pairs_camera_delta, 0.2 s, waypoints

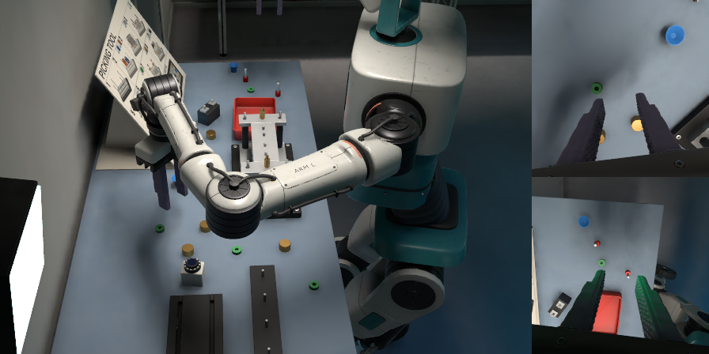R 9 -440 1656, -2 76 65, 100 3 -1, 42. L -194 40 1333, -1 76 65, 59 -52 61, 44. Base. Camera 981, 2 -76 -65

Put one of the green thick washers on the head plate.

R: position x=+0 y=+0 z=+0 rotation rx=+0.0 ry=+0.5 rz=+0.4 | L: position x=-26 y=+31 z=+2 rotation rx=-0.2 ry=+0.9 rz=+1.4 | base forward=+0 left=+0 turn_left=+0.0
